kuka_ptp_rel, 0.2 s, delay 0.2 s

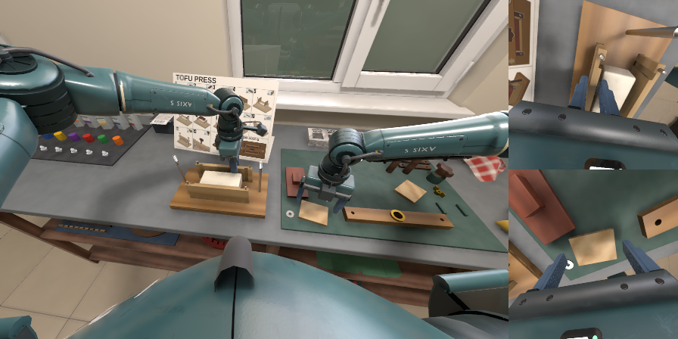R joints 104 53 -120 123 -93 69 93, 367 -213 54, 0 1 -100, -41 -91 -1, 95. L joints 104 11 -117 79 -71 70 -39, 502 24 91, 0 -1 -100, -98 19 0, 20. Torso joints 353. Base. Camera 109 -6 481, 69 -6 -72, -8 -100 0

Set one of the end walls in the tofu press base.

R: PTP_REL {A1 -1.57, A2 -0.52, A3 -0.51, A4 -0.74, A5 -1.54, A6 -1.16, A7 0.37}
